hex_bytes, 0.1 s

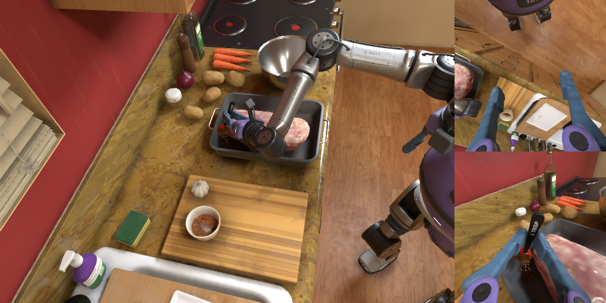R -80 793 742, -55 26 79, 81 42 42, 13. L 329 576 369, 0 100 0, 51 0 -86, 100. Camera 946, -9 79 60, 99 11 0

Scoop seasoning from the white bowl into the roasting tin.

7EC80E7D386E8DA7EBFFF800800800800800800000
